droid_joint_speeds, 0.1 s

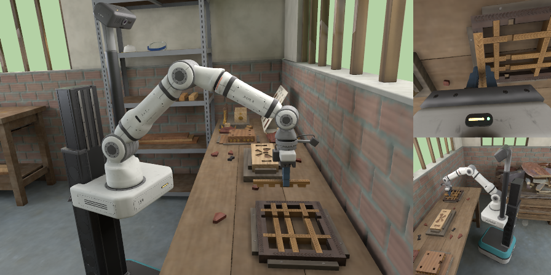R joints -11 43 76 0 61 -10, 690 118 109, 0 0 -100, 36 -93 0, 15. Torso joints 438. Base. Camera 934 -837 554, -48 83 -28, 87 48 -5

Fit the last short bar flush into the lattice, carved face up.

[0.27, 0.32, -0.44, 0.02, 0.14, -0.32, 1.00, 0.000, 0.000, 0.000, 0.00]
